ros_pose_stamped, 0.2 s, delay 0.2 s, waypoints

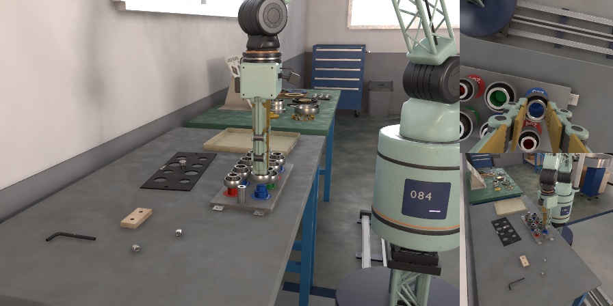R 478 -424 902, 0 0 -100, 100 9 0, 33. Base. Camera 1432 -188 1218, -91 -30 -29, -31 95 -1
pose: {position: {x: 0.4775, y: -0.4237, z: 0.9024}, orientation: {x: -0.675, y: -0.738, z: -0.001, w: 0.001}}
gripper: {position: 0.0327}
base: {forward: 0.0000, left: 0.0000, turn_left: 0.000}

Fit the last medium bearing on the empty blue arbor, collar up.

pose: {position: {x: 0.4773, y: -0.4240, z: 0.8956}, orientation: {x: -0.672, y: -0.741, z: -0.001, w: -0.001}}
gripper: {position: 0.0001}
base: {forward: 0.0005, left: -0.0001, turn_left: 0.000}
